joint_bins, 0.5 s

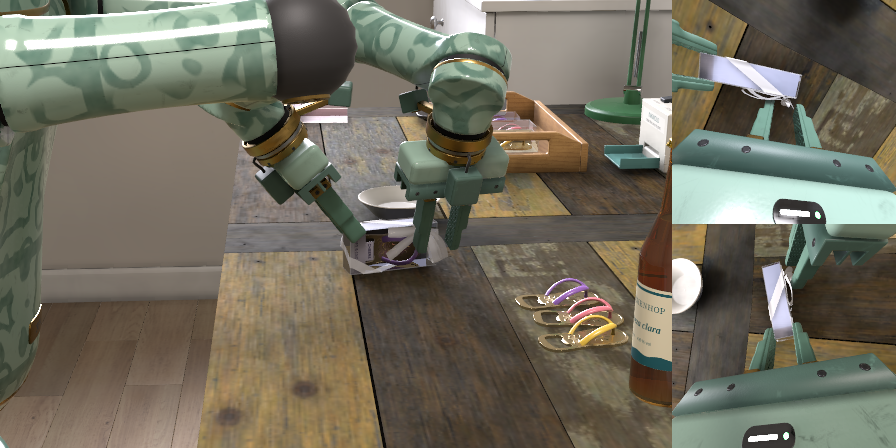R joints 113 -3 -105 107 -155 94 75, 494 107 816, 58 17 -80, 27 -96 -1, 25. L joints 106 9 -97 67 -139 128 118, 594 100 800, -10 33 -94, 96 26 -1, 28. Torso joints 165. Camera 423 -1090 1196, 5 95 -30, 100 -5 -1

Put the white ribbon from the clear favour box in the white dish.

128 128 128 128 128 128 128 42 129 130 127 132 127 128 129 51 128
